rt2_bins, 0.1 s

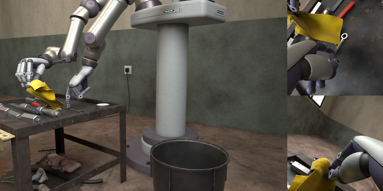R 699 -135 115, 39 39 -83, 79 33 52, 0, tips 20 41 139, 23 57 139, 6 43 132, -12 48 131. L 495 -76 36, -32 4 -95, -89 31 32, 0, tips 36 -86 104, 29 -125 132, 5 -28 83, -11 -25 77. Camera 1004 777 211, -70 -70 -15, -70 71 0

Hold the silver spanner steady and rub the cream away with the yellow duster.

0 129 129 128 128 128 128 254 128 128 128 128 128 128 128 128 128 128 128 128 128 128 128 128 128 128 255 128 128 128 128 128 128 128 128 128 128 128 128
